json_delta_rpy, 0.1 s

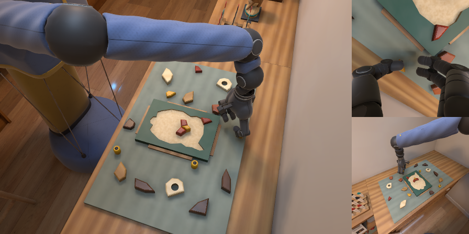R 914 -10 54, -1 0 -100, -76 65 1, 28, tips 0 -26 159, 15 25 160, -15 25 160. Base. Camera 980 -578 893, -26 49 -83, 88 47 0

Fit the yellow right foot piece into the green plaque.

{"arm": {"position": {"x": 11.0, "y": 2.3, "z": -1.3}, "rotation": {"roll": -0.1, "pitch": 0.0, "yaw": 3.7}}}
